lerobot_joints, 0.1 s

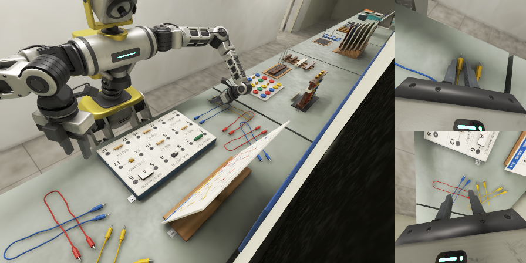R joints 127 73 -107 118 -72 101 -75, 350 -317 1050, 0 0 -100, 87 50 0, 38. L joints 90 72 -127 86 111 -98 19, 232 440 815, -73 -14 -67, -19 98 0, 19. Torso joints 386. Base. Camera 779 -411 1470, -44 60 -67, 74 66 11
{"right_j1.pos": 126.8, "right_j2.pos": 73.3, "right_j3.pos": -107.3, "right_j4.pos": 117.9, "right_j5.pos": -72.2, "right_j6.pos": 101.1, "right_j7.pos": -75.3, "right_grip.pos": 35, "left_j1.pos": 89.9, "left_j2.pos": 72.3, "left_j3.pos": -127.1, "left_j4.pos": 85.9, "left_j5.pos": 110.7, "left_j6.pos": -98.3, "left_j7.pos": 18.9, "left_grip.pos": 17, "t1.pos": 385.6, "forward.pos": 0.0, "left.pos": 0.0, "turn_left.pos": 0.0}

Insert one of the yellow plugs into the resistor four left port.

{"right_j1.pos": 126.9, "right_j2.pos": 73.2, "right_j3.pos": -107.3, "right_j4.pos": 117.8, "right_j5.pos": -72.2, "right_j6.pos": 101.1, "right_j7.pos": -75.3, "right_grip.pos": 35, "left_j1.pos": 89.8, "left_j2.pos": 72.3, "left_j3.pos": -127.1, "left_j4.pos": 85.9, "left_j5.pos": 110.6, "left_j6.pos": -98.1, "left_j7.pos": 18.9, "left_grip.pos": 0, "t1.pos": 385.5, "forward.pos": 0.0, "left.pos": 0.1, "turn_left.pos": 0.0}
